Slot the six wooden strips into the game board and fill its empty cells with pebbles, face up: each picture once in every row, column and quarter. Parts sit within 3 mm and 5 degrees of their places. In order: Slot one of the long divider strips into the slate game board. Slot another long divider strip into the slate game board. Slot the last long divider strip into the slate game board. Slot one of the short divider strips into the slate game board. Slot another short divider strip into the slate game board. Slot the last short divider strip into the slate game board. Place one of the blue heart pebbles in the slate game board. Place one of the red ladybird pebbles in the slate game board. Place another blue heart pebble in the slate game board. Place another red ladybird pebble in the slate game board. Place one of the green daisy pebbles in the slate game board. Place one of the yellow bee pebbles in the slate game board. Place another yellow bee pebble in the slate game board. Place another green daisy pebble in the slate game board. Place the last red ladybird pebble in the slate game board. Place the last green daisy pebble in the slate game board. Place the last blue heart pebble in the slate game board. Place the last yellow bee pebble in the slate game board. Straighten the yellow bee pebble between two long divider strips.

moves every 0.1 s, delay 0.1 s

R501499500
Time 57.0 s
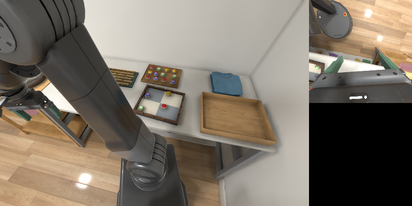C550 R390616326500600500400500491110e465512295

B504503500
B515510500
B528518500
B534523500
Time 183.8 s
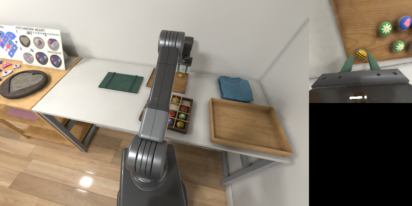C550 R554665461500600500405500532045e518569384

R498518501
R499512500
hold
R499501499
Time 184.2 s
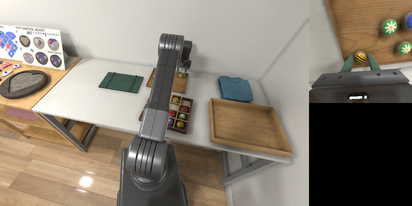C550 R553671461500600500405500532045e518573385

hold
R499499499500500500497
R500499499500500500497
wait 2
R499498499501500499497
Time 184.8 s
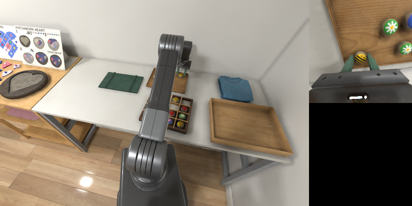C550 R554671461500600500405500532042e519573385

hold
R499499499500500500497
hold
R499499499500500500497
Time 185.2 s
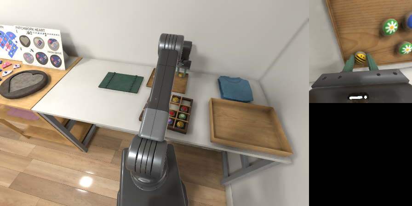C550 R553671461500600500405500532038e518572385

R499499499500500500497
R499499499500500500497
R499499499500500500497
R499499499500500500497
R499494499500500500497
R499483499500500500497
R494473491500500500497
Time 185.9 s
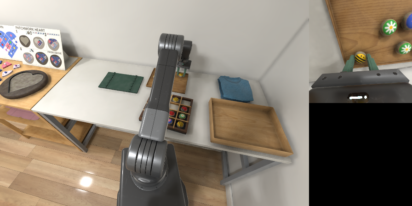C550 R553670461500600500405500532038e518572385

R484469477500500500497
R475473464500500500497
R470483457500500500497
R468493453
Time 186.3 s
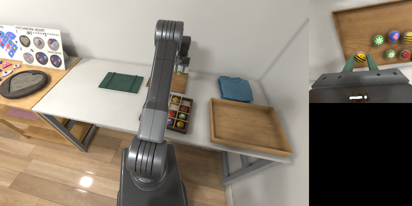C550 R544658449500600500405500532038e513552375

R467497452
R466498452
R467499452
R467499452
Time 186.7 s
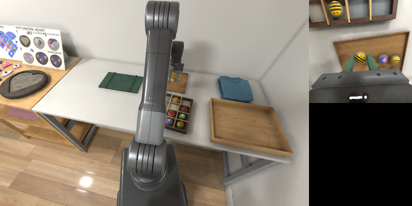C550 R530658428500600500405500532038e505538363

R467499452500500500500
R467499452
R467499453
R467499453
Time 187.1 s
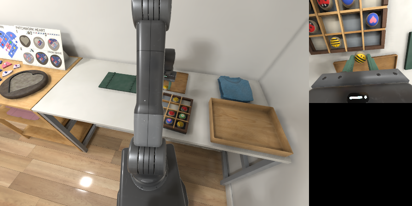C550 R518658411500600501405500532038e500530355

R467499452
R468500452
R468502453
R471506458
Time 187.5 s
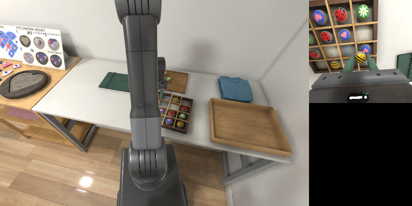C550 R503658389500600501405500532038e491521341

R478511467
R487512479
R494509491500500500497
R499504498500500500497
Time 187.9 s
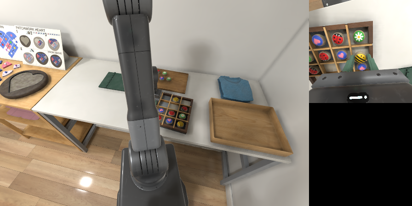C550 R496663379500600501405500532038e486520340

R500501499499500501497
hold
R500499500500500500500
hold
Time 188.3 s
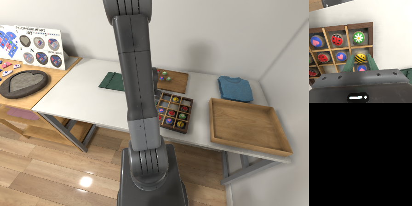C550 R496663379500600500405500532038e486521341

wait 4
R501500499
hold
hold
hold
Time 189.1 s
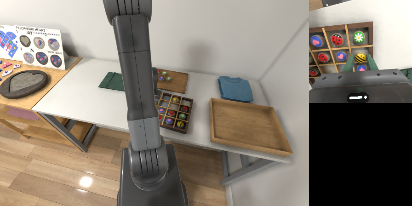C550 R496663379500600500405500532038e486521341

R500505500
R500509500
R500509499
R500506499500500500510
R500502499501500500504
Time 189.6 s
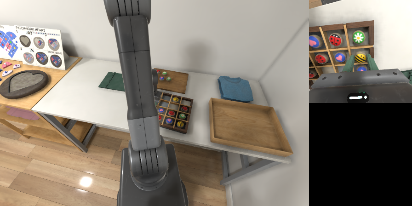C550 R496666379500600500405500532038e486523344

R500500499
hold
hold
hold
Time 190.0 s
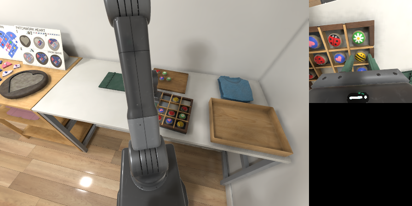C550 R496667379500600501405500532042e486523344

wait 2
R501489501
R502480506500500500503
R507479523
R512484541
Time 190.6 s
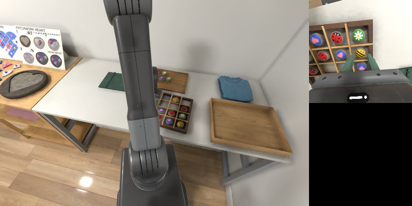C550 R497661384500600501405500532042e488521341

R516490551
R516495554
R516499554
R516500554
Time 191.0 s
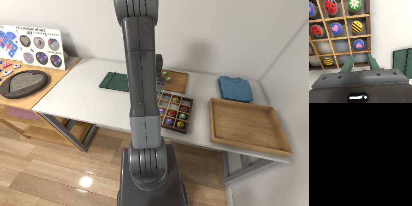C550 R504658406500600500405500532045e492526350

R516500554
R516499554
R516499554
R516499554
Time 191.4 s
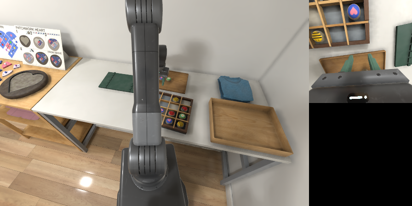C550 R511658430500600500405500532045e495537363

R516500554
R516500554
R516502554
R515504552
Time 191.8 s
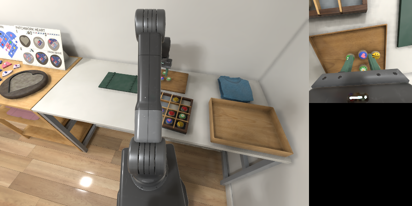C550 R517658450500600500405500532045e498547373

R512509543
R509512530
R505509515
R501505505
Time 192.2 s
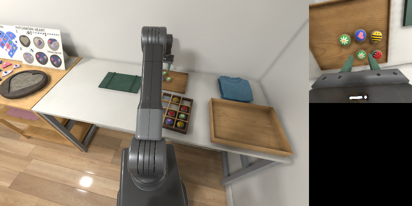C550 R522663467500600500405500532045e501566384

hold
hold
hold
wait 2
R499509499
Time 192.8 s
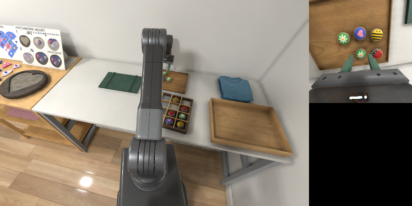C550 R522664467500600500405500532045e501567385

R499518499
R499519500
R500512500
R500505499
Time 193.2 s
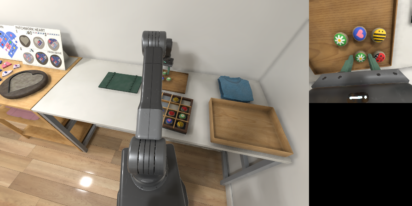C550 R522670467500600500405500532045e501570386

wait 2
R499499499500500500497
R499499499500500500497
hold
R500499499
hold
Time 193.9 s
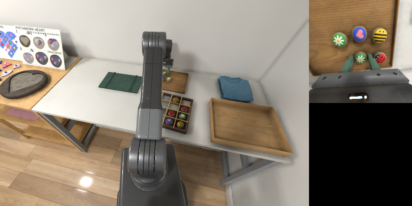C550 R522671467500600500405500532042e501570387

R500499499500500500497
hold
R500499499500500500497
hold
R500499499500500500497
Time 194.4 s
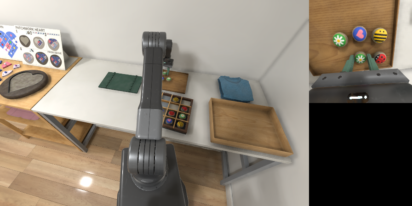C550 R522671467500600500405500532039e501571387

R499499499500500500497
R499499499500500500497
R500499499500500500497
R500499499500500500497
R500499499500500500497
R499497499500500500497
R499488499500500500497
R500478496501500500497
R502472482501500500497
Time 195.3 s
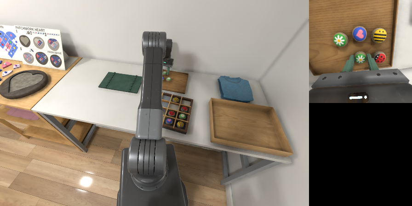C550 R522668467500600500405500532039e501568385

R504472466500500500497
R505478453500500500497
R506488447
R506496444
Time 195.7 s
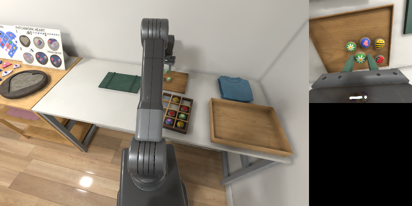C550 R524659452500600501405499532039e502549374

R506498443
R507499443
R507499444
R506499444
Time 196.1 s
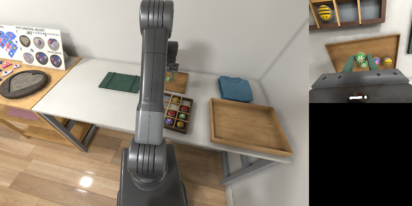C550 R526658431500600501405499532039e503539364

R506499444
R506499443
R506499444
R506501444
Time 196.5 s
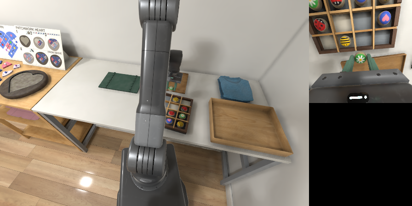C550 R529658408500600501405499532039e505528353

R506504446
R505509456
R503511469
R501509484
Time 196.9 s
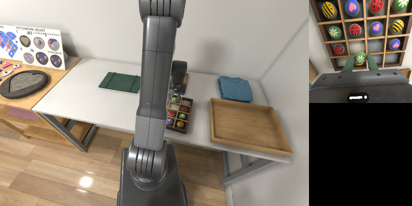C550 R532661385499600501405499532039e507523344

R501505494
R500502499
hold
hold
